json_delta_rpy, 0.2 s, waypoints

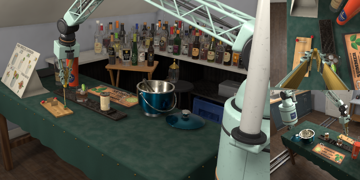R 1142 25 917, 28 -5 -96, -20 -98 0, 11. Base. Camera -292 931 1470, 65 -68 -35, -72 -70 1

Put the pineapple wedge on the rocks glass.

{"arm": {"position": {"x": -6.1, "y": -54.0, "z": 16.7}, "rotation": {"roll": -0.3, "pitch": 0.6, "yaw": -2.0}, "grip": 0.05}, "base": {"forward": 0.0, "left": 0.1, "turn_left": 0.0}}
